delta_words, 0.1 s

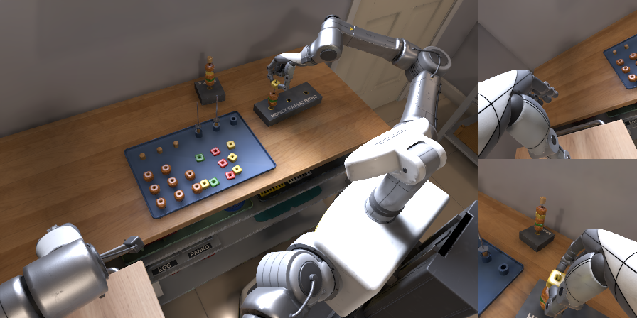R 181 815 927, -26 94 -22, -64 0 77, 11, tips 17 31 122, 18 70 123, 7 48 72, -11 45 64. L -239 643 223, 0 100 0, 69 0 -72, 104, tips 9 10 133, 25 -112 135, 6 -113 135, -11 -113 131. Camera 967, 5 80 59, 100 -6 0

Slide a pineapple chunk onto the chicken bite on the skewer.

R down 25 close 11t500505499i501495498m500500500r500500499 L tipaway 0
